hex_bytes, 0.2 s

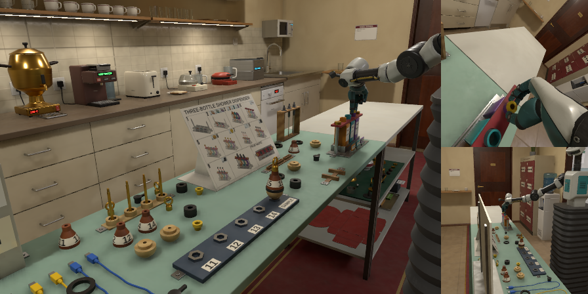R 602 297 1486, 0 100 0, 48 0 88, 21, tips 16 27 124, 24 62 126, 6 62 125, -10 43 56, -22 42 51. Base. Camera 459, -1 29 96, 100 3 0

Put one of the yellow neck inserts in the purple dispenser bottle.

800800800800800800B8C7FE7B6801800846803800843803800800800800800800800800800
